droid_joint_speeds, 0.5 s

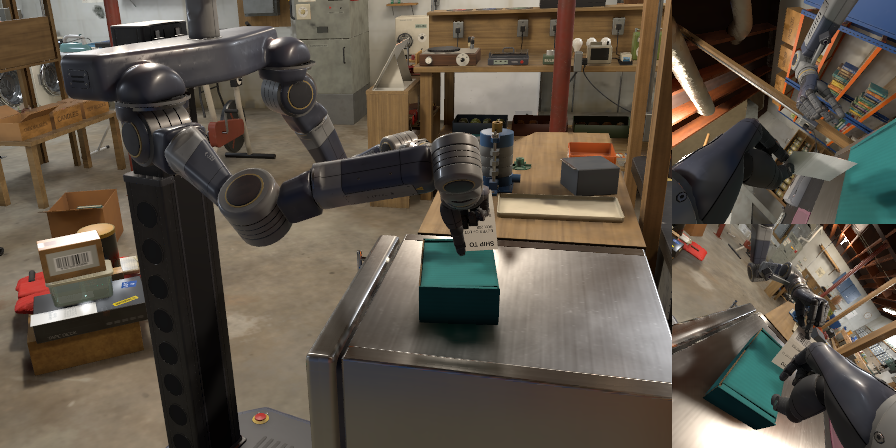R joints 16 79 -55 39 105 -96 -91, 591 -63 1001, 5 25 -97, -37 90 21, 12, tips 15 28 124, 15 65 126, 6 44 74, -10 40 66, -22 39 60. L joints 62 33 -79 114 33 -25 -15, 556 88 1036, 79 -24 -57, -38 53 -76, 0, tips 15 -39 124, 17 -50 125, 7 -45 65, -10 -42 58, -22 -41 52. Torso joints 561. Base. Camera 940 -1057 1438, -48 80 -36, 87 49 -5

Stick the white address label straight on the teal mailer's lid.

[0.00, 0.00, 0.00, 0.01, 0.00, 0.00, 0.00, 0.87, 0.000, 0.000, 0.000, 0.000, 0.000, 0.000, 0.000, 0.000, 0.000, 0.000, 0.000, 0.000, 0.000, 0.000, 0.000, -0.28, 0.16, -0.04, -0.15, 0.15, 0.15, -0.01, 1.00, 0.000, 0.000, 0.000, 0.000, 0.000, 0.000, 0.000, 0.000, 0.000, 0.000, 0.000, 0.000, 0.000, 0.000, 0.000, 0.000, 0.000, 0.000, 0.000]
